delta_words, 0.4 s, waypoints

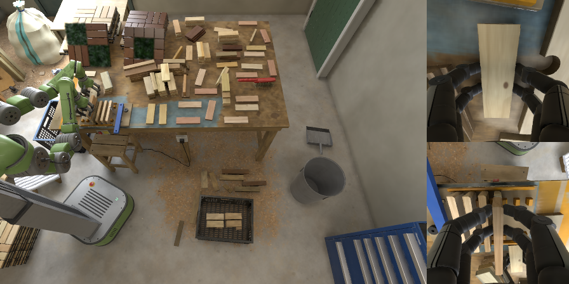R -770 1215 816, 0 100 0, -100 0 -2, 9, tips 19 -12 146, 18 13 146, -18 13 146, -18 -13 146. L -841 1325 1055, 0 100 0, -99 0 -12, 43, tips 18 29 146, 18 -30 146, -18 -30 146, -18 29 146. Base. Camera 2091, 1 89 45, 100 -2 0

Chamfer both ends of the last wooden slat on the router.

R up 1 tipaway 0 close 9t500526485i500463477m500464477r500537476 L left 1 up 14 near 1 ccw 1 close 14t500474490i500539484m500539484r500462484 B500500500
